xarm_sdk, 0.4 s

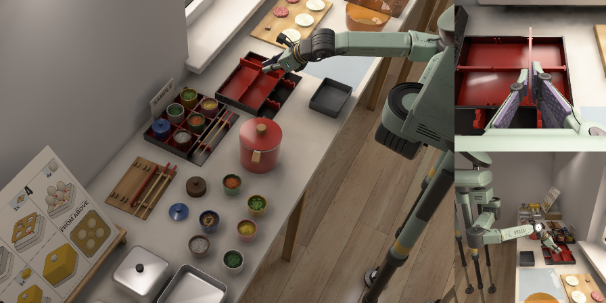R 716 -207 65, 69 2 -73, 3 -100 0, 4. Base. Camera 158 936 1247, 32 -52 -79, -84 -54 1
arm.set_servo_cartesian([716.1, -207.2, 64.7, 179.9, -43.4, 1.9])
arm.set_gripper_position(30)
base.move(0.0, 0.0, 0.0)

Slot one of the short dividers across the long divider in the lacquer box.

arm.set_servo_cartesian([716.3, -207.6, 54.6, 179.9, -43.3, 1.9])
arm.set_gripper_position(0)
base.move(-0.2, 0.2, 0.0)
